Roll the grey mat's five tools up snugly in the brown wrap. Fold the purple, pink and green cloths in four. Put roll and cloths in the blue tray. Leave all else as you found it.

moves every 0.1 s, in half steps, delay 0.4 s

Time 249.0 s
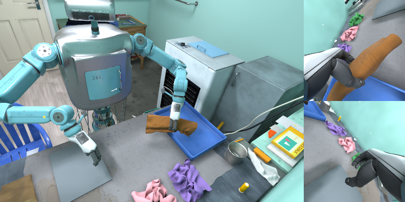C540 R451671355507600495579492439045t515517624i521576625m504577625e355627376 L545675418501599515508485599058t515491624i521417625m504417625e554635504

L549500532506530497500
L549498532506528497500
L549498532506528497500
L550498533506530497500
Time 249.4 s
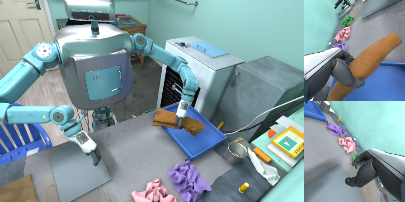C540 R451671355507600495579492439045t515517624i521576625m504577625e355627376 L556675425506598519529480594058t515490624i521417625m504417625e556630508

L549500532506530497500
L545500530505528496500
L543502529505528496500
L543504529505530496500
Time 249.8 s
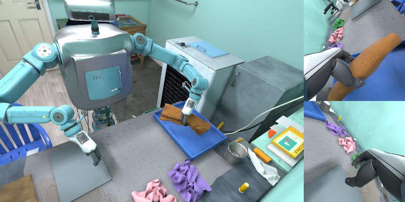C540 R451671355507600495579492439045t515517624i521576625m504577625e355627376 L566675432512597522547475585058t515490624i521417625m504418625e558628509

L543506529506530494500
L542510531506530494500
L544512532506528494500
L545514530506524494500
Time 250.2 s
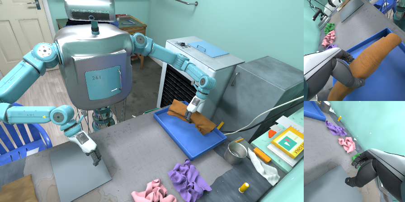C540 R451671355507600495579492439045t515517624i521576625m504577625e355627376 L575675437518596522561472574058t515490624i521417625m504418625e558626508

L541516525503516495500
L532518520503510495500
L522522514503506495500
L515522511502504497500
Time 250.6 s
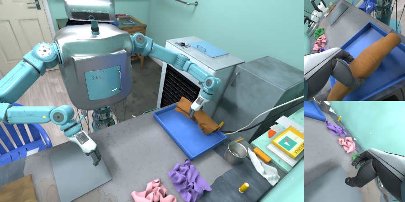C540 R451671355507600495579492439045t515517624i521576625m504577625e355627376 L586678445527594520576466556058t515490624i521417625m504418625e559625506

L507516504
hold
hold
hold
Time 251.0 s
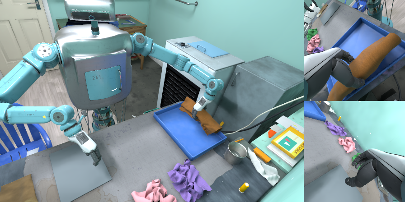C540 R451671355507600495579492439045t515517624i521576625m504577625e355627376 L593682449531593520578463550058t515490624i521417625m504418625e559625505

hold
hold
hold
hold
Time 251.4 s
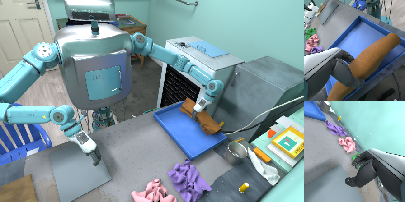C540 R451671355507600495579492439045t515517624i521576625m504577625e355627376 L593684449532593520579463549058t515490624i521417625m504418625e558626505

L502498501503500495500
L502498501506500490500
L500498500509500484500
L500500500514500480500
L502500501514500478500
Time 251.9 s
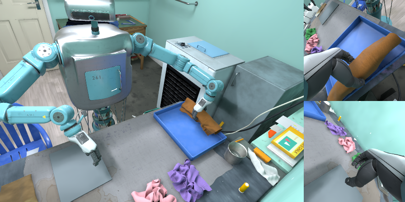C540 R451671355507600495579492439045t515517624i521576625m504577625e355627376 L593684449532593520578463549058t515490624i521417625m504418625e558626505

L502500501514500478500
L501500503514500478500
L500500500512502479500
L500500500510502483500
